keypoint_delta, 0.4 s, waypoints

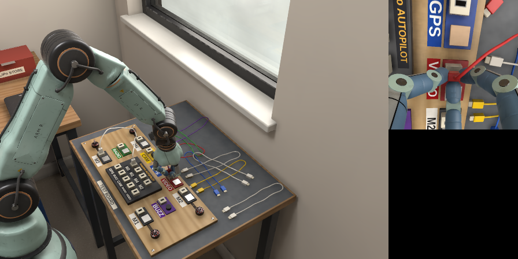R -81 887 909, 3 98 19, 99 -6 15, 8, tips 0 -14 146, 12 8 146, -6 4 142. Base. Camera 934, 0 61 79, 100 0 0

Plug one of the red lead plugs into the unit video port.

R510504506489500488474504488t500512494i486487491m507496495 B500500500
